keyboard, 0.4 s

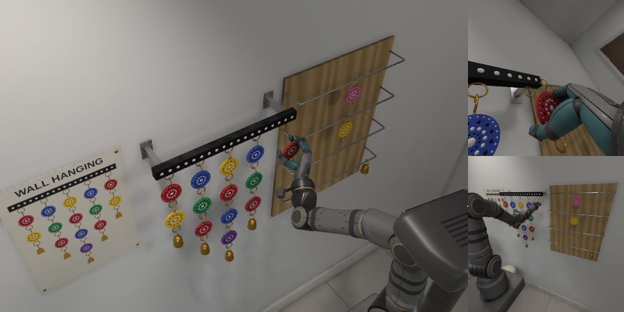R 154 896 980, -55 0 83, 64 -65 42, 38, tips 13 13 105, 18 64 106, 3 61 105. Base. Camera 2167, 0 69 72, 100 -1 0

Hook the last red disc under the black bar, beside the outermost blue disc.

> a6 r1 w10 k1 x15
